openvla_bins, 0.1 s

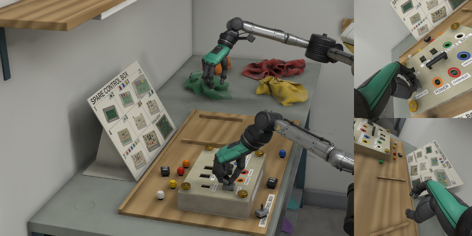R 144 -128 2154, 2 92 39, -77 26 -58, 37, tips 15 21 124, 23 72 125, 6 73 125, -10 40 66, -21 39 60. L 147 173 1644, 2 92 39, 96 9 -27, 0, tips 16 -43 121, 23 -53 123, 6 -55 123, -10 -40 62, -21 -39 56. Base. Camera 898, -2 -92 -38

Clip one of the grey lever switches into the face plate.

128 128 128 128 128 128 98 128 128 128 128 128 128 128 128 128 128 128 128 128 128 128 128 131 130 128 128 128 0 128 128 128 128 128 128 128 128 128 128 128 128 128 128 128 128 128 128
